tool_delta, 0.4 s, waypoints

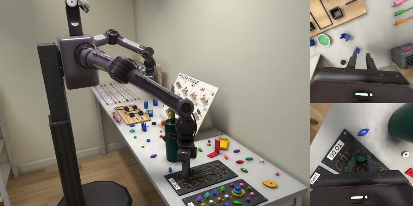R 99 638 921, 0 100 0, 34 0 94, 33. L -56 542 1832, 0 100 0, 5 0 100, 28. Base. Camera 1460, -2 33 94, 100 5 0

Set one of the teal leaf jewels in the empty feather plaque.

R500500501500500499515 L500500500500500499500 B500500500
